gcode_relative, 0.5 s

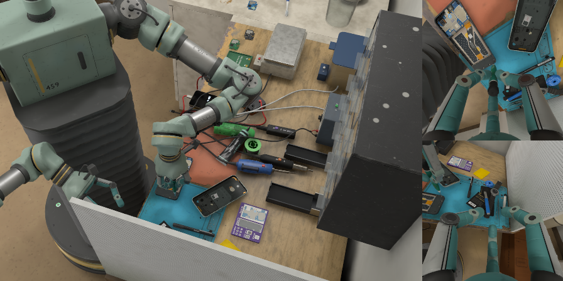R 411 -30 141, 71 50 -50, 49 -86 -15, 36, tips 0 -26 146, 23 13 147, -22 12 146. L 385 161 100, 0 0 -100, 74 67 0, 6, tips 0 14 146, 9 -5 147, -8 -3 146. Base. Camera 1015 -79 1259, -50 29 -82, 48 87 1

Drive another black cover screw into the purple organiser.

T1 G91 G1 X0.0 Y0.0 Z0.0 A0.0 B0.0 C0.0 S35.7
T2 G91 G1 X2.4 Y3.7 Z-0.2 A-0.1 B0.1 C-60.8 S35.0
